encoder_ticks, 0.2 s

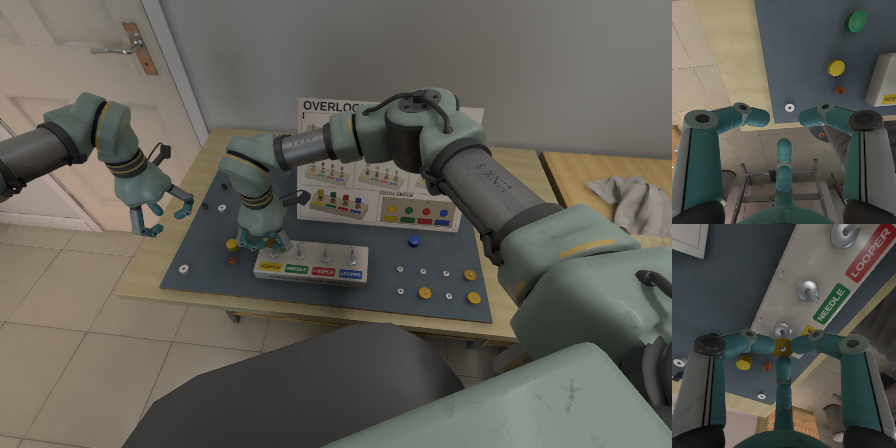R joints 83 10 -105 79 -119 86 71, 525 -12 82, 0 0 -100, -90 43 0, 19, tips 0 -20 132, 15 8 133, -14 8 133. L joints 86 25 -99 67 -118 94 -76, 613 186 139, 0 0 -100, 0 -100 0, 36, tips 0 26 133, 23 -13 133, -22 -13 133. Torso joints 394. Base. Head -18 51. Camera 100 -23 662, 59 -20 -79, -32 -95 0
2994,2163,849,2947,692,3025,2860,19,0,-20,132,15,8,133,-14,8,133,3028,2335,927,2808,708,3121,1178,36,0,26,133,23,-13,133,-22,-13,133,394,0,0,2048,1839,2634

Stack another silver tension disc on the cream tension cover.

2968,2156,843,2925,682,3005,2859,4,0,-15,130,8,3,128,-7,5,128,3028,2335,926,2808,708,3121,1178,36,0,27,133,23,-13,133,-23,-13,133,394,0,0,2048,1839,2634
